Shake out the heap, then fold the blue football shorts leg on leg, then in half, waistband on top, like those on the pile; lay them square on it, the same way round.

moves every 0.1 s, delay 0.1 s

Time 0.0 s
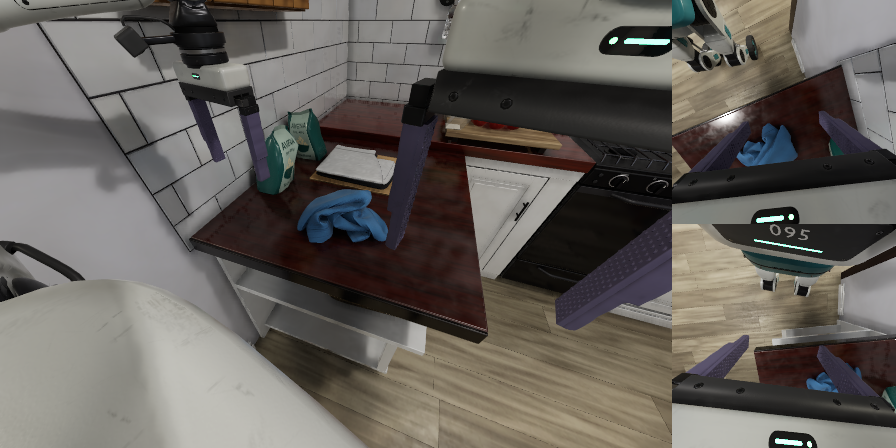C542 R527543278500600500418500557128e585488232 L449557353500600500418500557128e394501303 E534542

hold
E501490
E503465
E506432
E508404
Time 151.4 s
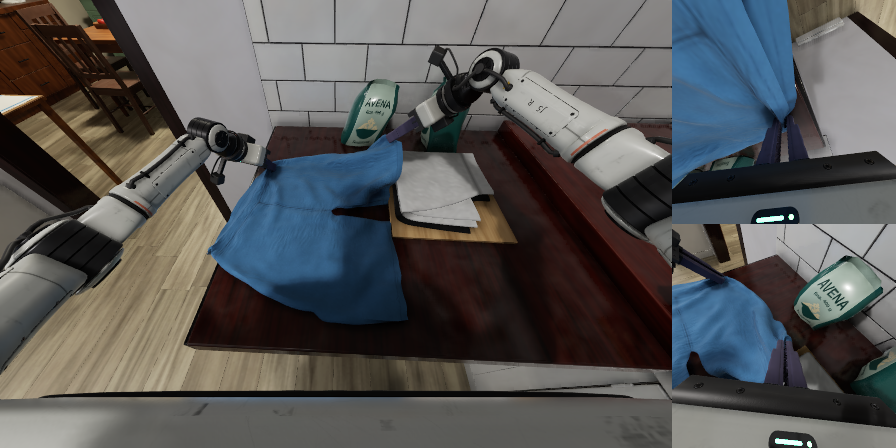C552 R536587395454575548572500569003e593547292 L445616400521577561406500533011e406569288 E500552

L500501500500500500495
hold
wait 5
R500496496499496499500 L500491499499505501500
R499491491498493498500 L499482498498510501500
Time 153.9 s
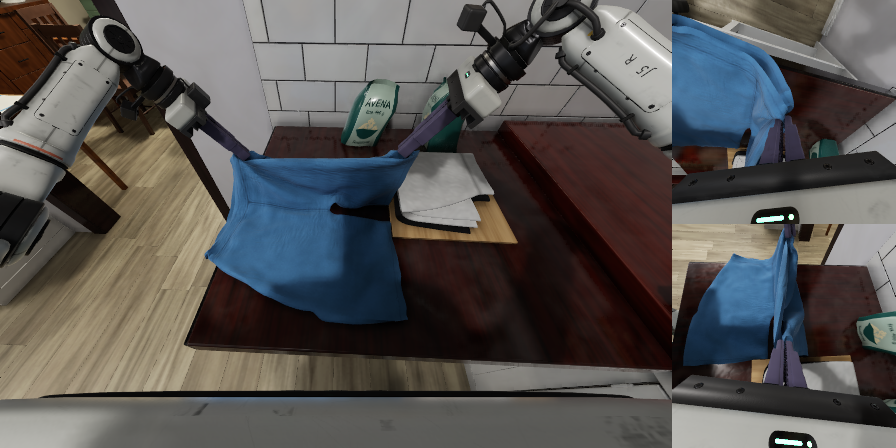C552 R533571349448585511520499598003e608540283 L441584367547587516469499595005e394551287 E500552

R497500463499490497500 L496496471499516503500
R498502463499489498500 L496498471499516503500
R498505463499489498500 L496500470499516503500
R498506463499489497500 L496501470499516504500
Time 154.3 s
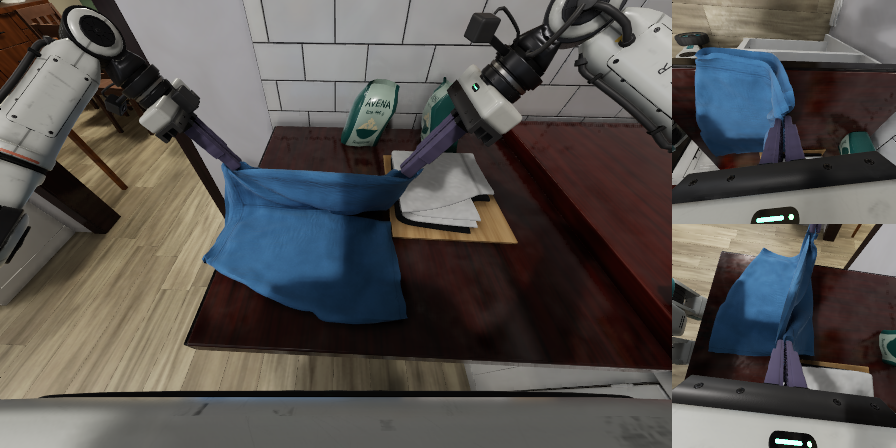C552 R531572332450587503505499600003e612541279 L439583354546589504492499600005e390552284 E500552

R498508463499489497500 L496503471499516504500
R498510463499489497500 L495506472499516503500e491499493
R497512464499489497500 L496508473500517503500e489497491
R497513466499489497500 L496509474501517503500e488496490
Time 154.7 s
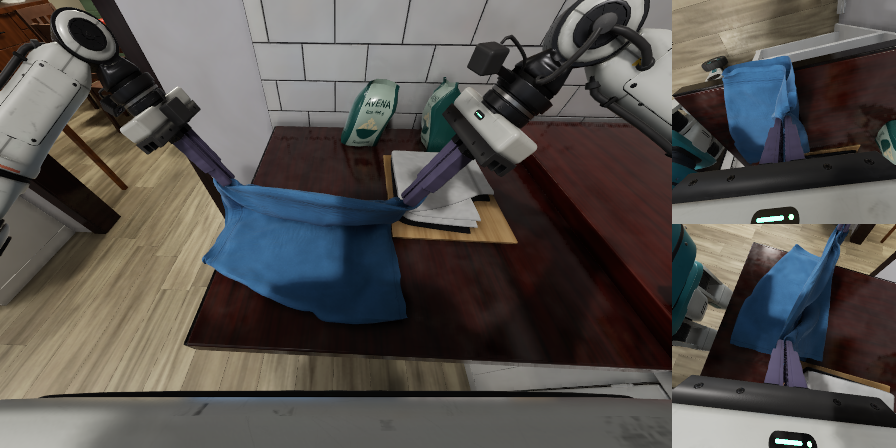C552 R530576316454589495489499599003e616542275 L438585342541591493517499598005e386552281 E500552

R497515467500489497500 L496511475500516503500e489495491
R497518468500489497500 L495513477500516504500e490493492
R498519471500488497500 L495514479501517504500
R499521473500488497500 L496515480501517503500
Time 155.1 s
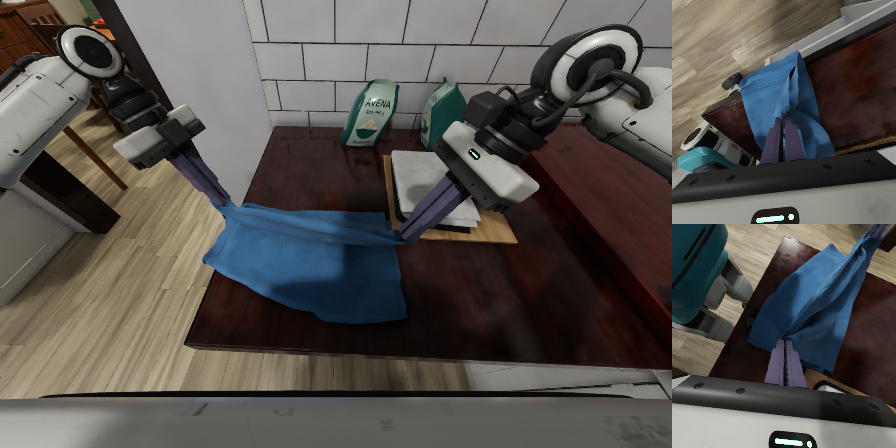C552 R528583302459590489472499596003e617545273 L437590331534593485542500591005e382550277 E500552

R499523474500489497500 L496518482501516503500
R499524476500489497500e501505498 L496519484502516503500
R500526480500489497500 L497519486502517504500
R500527482500489497500 L497520488502517504500
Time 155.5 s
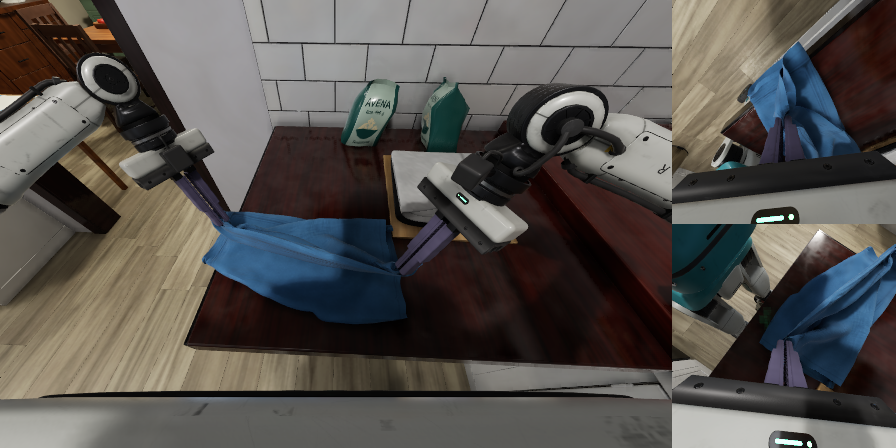C552 R527594292464592484457499590003e618548272 L436598323527594479563499578005e381553275 E500552

R501528485501488497500 L497522491502517503500
R501528489501488497500 L497523493502517503500
R501529492501489497500 L498523496503517503500
R502529495501490497500 L499522498503516502500
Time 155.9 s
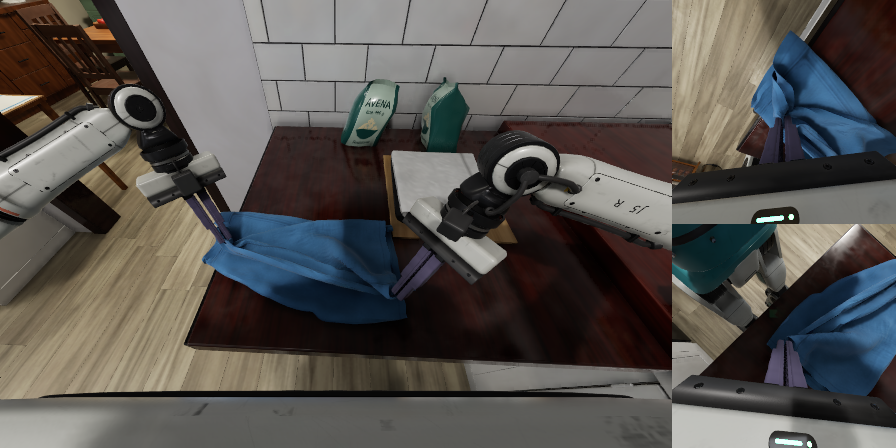C552 R527606287471593479442500581003e616553272 L435607320517596476581500559005e381556275 E500552

R502518498501493498500 L499514499502510501500
L499505501501504501500
R501502500
hold
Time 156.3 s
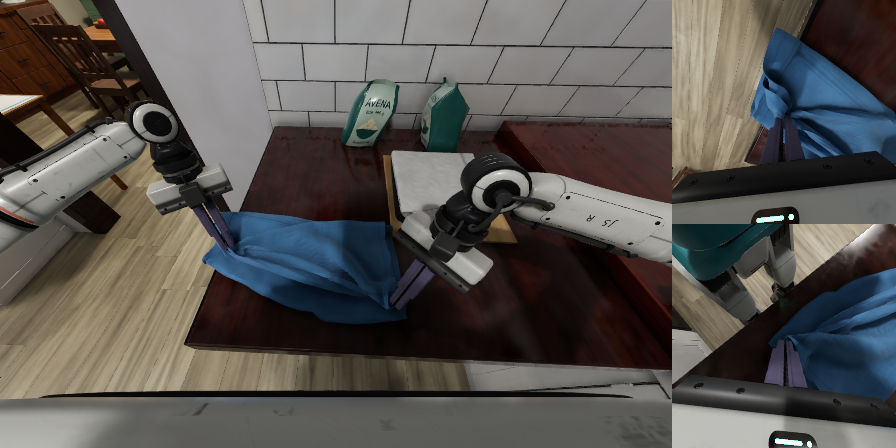C552 R527611286473594478437500578003e615555273 L435610319515596476586499551005e382557275 E500552

hold
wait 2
R501503498 L497504499
R501505496 L494506496
R500506494 L493506494
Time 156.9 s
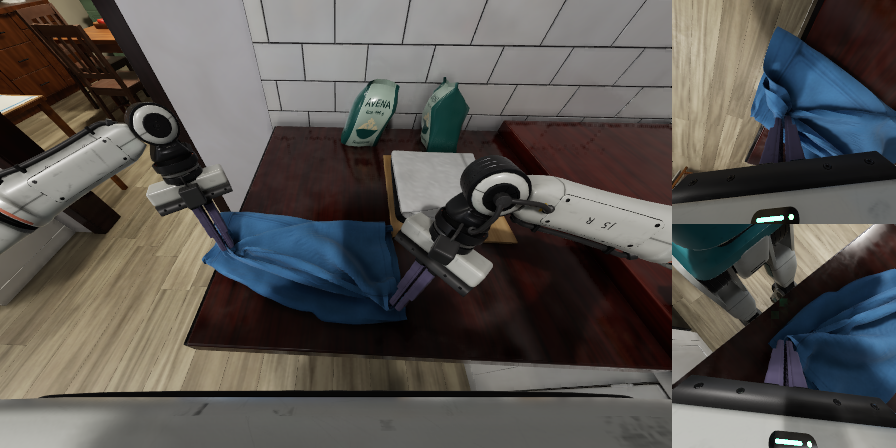C552 R527611285473594479437499578003e615555272 L434611318515596476586499551005e381557274 E500552

R500507494 L492506494
R501507494 L492507494
R502506495 L493507495
R502504497 L494505497
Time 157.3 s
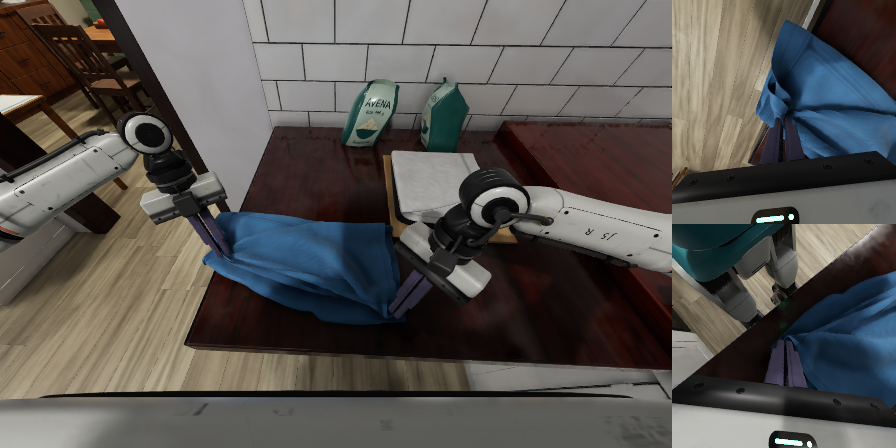C552 R527614282473594479437499578003e616556271 L432613316516596476586498551005e378557271 E500552

hold
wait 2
R502501499499500499510 L496502500500500502510
R503500499500501499520 L496502500500500502518
R503500499 L495501499
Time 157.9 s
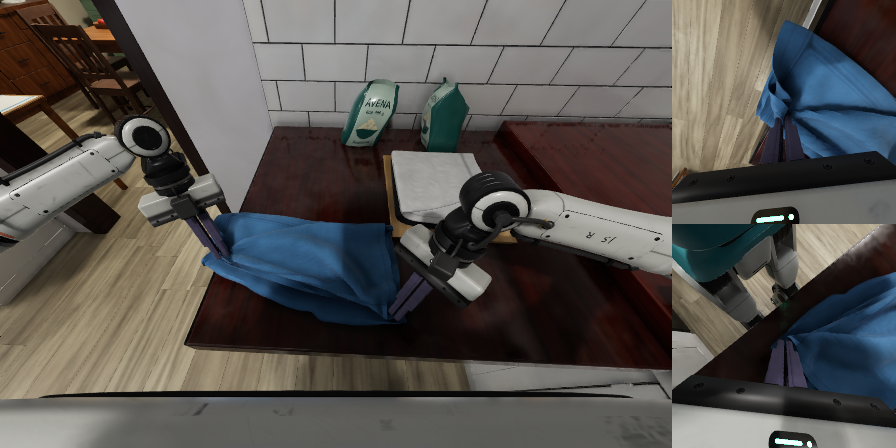C552 R527614282472594479437499578003e616556270 L432613315516596476586498551005e378557270 E500552

R503500499499500498531 L495501499500499502529
R501499500 L498500500
R501497500500500500505 L498498500500500501515
R503488498 L497488498
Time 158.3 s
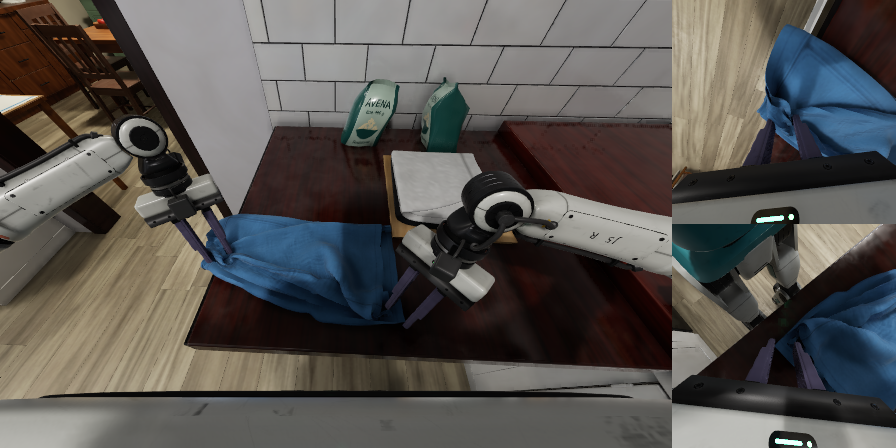C552 R528614281473594478437500578039e617556270 L430613315515596476586500552040e377557270 E500552

R505478497500500500505 L495479496500500500505
R507475497 L493475495
R507474498500501500500 L493474496500499500500e493484497
R509473502500507499500 L493474498500493501500e493482497
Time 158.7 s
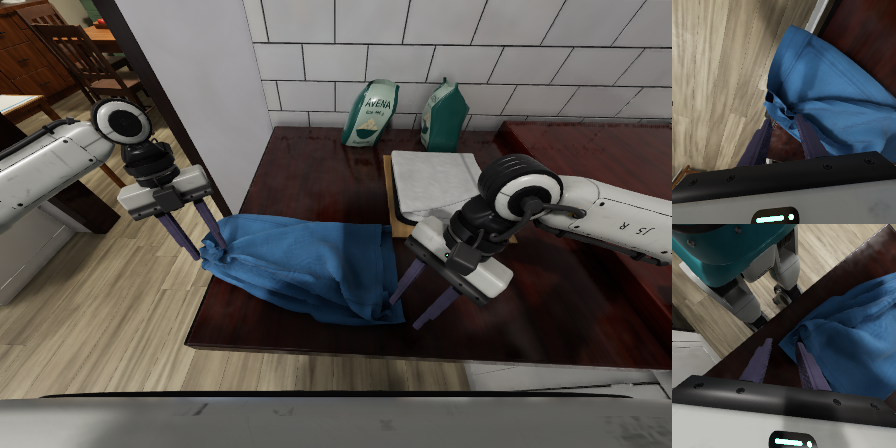C552 R530604280473594479437500578044e619551269 L428604313515596477586500552044e375552268 E500552

R512473507501513498504 L493474500501487501504
R513473510501516497500 L493474501501485501500e492486492
R513473510501517497500 L493474501501485501500e494483495
R514473510501517497500 L494474502501484501500e494484494
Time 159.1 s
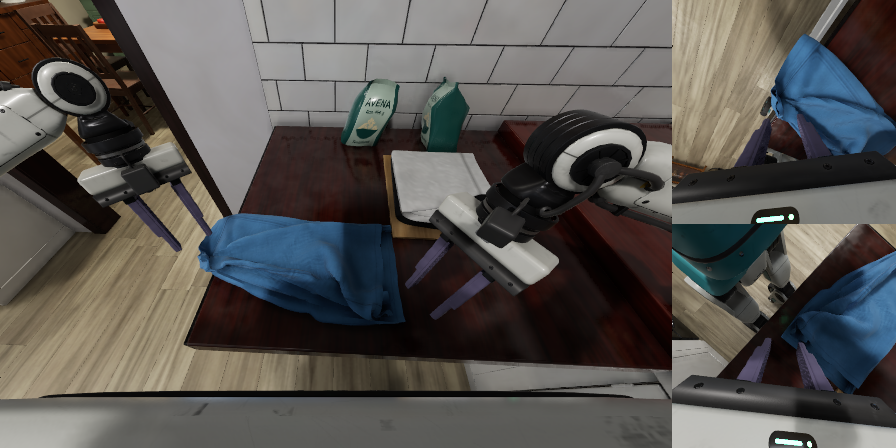C552 R536592283473595486454500589048e623544266 L425592313517597481574500567048e372545266 E500552

R513474509501515498500 L494476502500485501500e495490494
R508484505501509498500 L496485501500491500500
R502496502500503499503
hold
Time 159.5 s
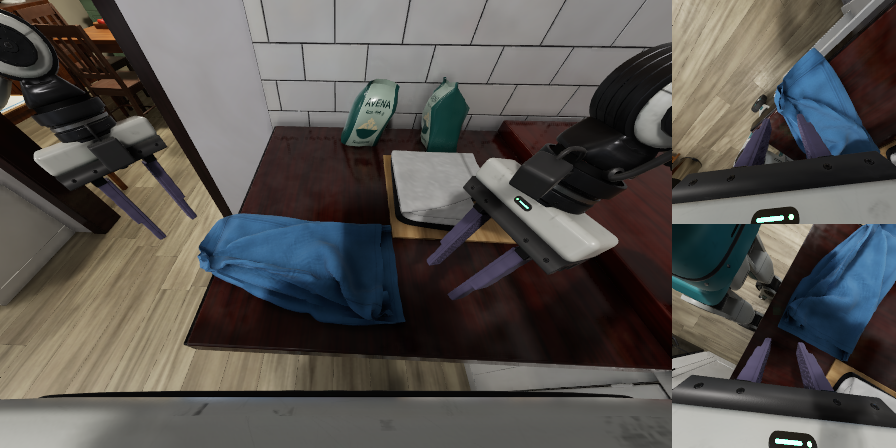C552 R540583286474596492471500596048e624540264 L423584314519597485562500579048e370542264 E500552

hold
hold
hold
R500500500
